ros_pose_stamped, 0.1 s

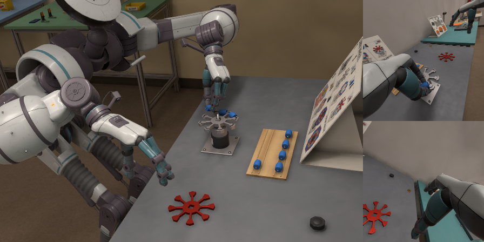R 641 -417 201, 31 -12 -94, 94 -14 32, 119, tips 21 -14 152, 30 130 154, 6 130 155. L 570 50 132, -11 -36 -93, -86 50 -9, 6, tips 21 -39 153, 24 -75 155, 9 -56 78. Camera 1196 -1034 815, -49 71 -50, 85 50 -13
right_pose: {position: {x: 0.6408, y: -0.4171, z: 0.2014}, orientation: {x: 0.751, y: 0.639, z: 0.080, w: 0.148}}
right_gripper: {position: 0.1190}
right_thumb: {thumb_x: 0.0214, thumb_y: -0.0136, thumb_z: 0.1519}
right_index: {index_x: 0.0299, index_y: 0.1296, index_z: 0.1536}
right_middle: {middle_x: 0.0058, middle_y: 0.1303, middle_z: 0.1545}
left_pose: {position: {x: 0.5696, y: 0.0496, z: 0.1319}, orientation: {x: 0.481, y: -0.856, z: 0.130, w: 0.140}}
left_gripper: {position: 0.0060}
left_thumb: {thumb_x: 0.0213, thumb_y: -0.0391, thumb_z: 0.1532}
left_index: {index_x: 0.0237, index_y: -0.0751, index_z: 0.1550}
left_middle: {middle_x: 0.0088, middle_y: -0.0558, middle_z: 0.0781}

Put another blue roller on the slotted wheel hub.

right_pose: {position: {x: 0.6408, y: -0.4169, z: 0.2014}, orientation: {x: 0.751, y: 0.639, z: 0.080, w: 0.148}}
right_thumb: {thumb_x: 0.0212, thumb_y: -0.0135, thumb_z: 0.1519}
right_middle: {middle_x: 0.0057, middle_y: 0.1302, middle_z: 0.1545}
left_pose: {position: {x: 0.5695, y: 0.0499, z: 0.1302}, orientation: {x: 0.481, y: -0.856, z: 0.130, w: 0.140}}
left_gripper: {position: 0.0000}
left_thumb: {thumb_x: 0.0218, thumb_y: -0.0487, thumb_z: 0.1502}
left_index: {index_x: 0.0248, index_y: -0.0651, index_z: 0.1521}
left_middle: {middle_x: 0.0088, middle_y: -0.0558, middle_z: 0.0780}
